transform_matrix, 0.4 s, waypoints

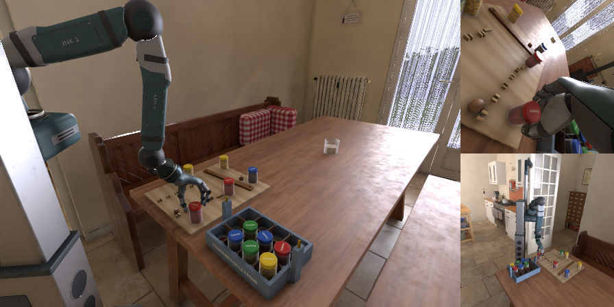R 170 -395 821, -17 -9 -98, 49 -87 0, 51, tips 15 13 124, 24 79 126, 6 80 125. Base. Camera -525 -482 1303, 92 -6 -39, -7 -100 -2
matrix: 0.853 0.494 -0.170 0.170 0.485 -0.869 -0.095 -0.395 -0.195 -0.002 -0.981 0.821; gripper: 0.051; thumb: 0.015 0.013 0.124; index: 0.024 0.079 0.126; middle: 0.006 0.080 0.125
base: 0.000 0.000 0.000

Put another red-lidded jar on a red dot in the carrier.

matrix: 0.853 0.494 -0.171 0.170 0.484 -0.870 -0.096 -0.395 -0.196 -0.001 -0.981 0.818; gripper: 0.050; thumb: 0.015 0.016 0.124; index: 0.024 0.077 0.126; middle: 0.006 0.077 0.125
base: 0.000 0.000 0.001
